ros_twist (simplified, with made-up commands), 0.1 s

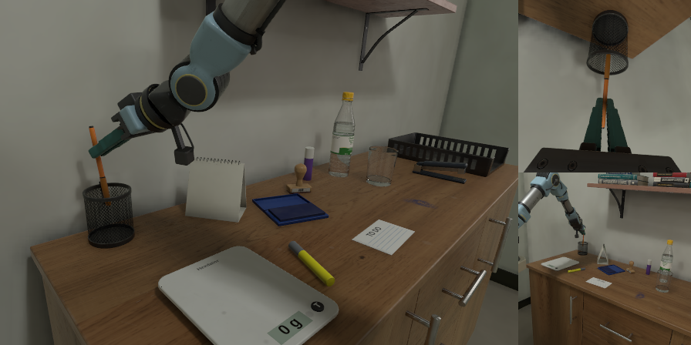R 914 -265 171, 85 1 -53, -1 100 0, 7. Camera 439 144 324, 37 -88 -30, -91 -40 5

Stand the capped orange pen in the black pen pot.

twist: {linear: {x: 0.006, y: 0.000, z: -0.139}, angular: {x: 0.00, y: 0.00, z: 0.00}}
gripper: {position: 0.000}
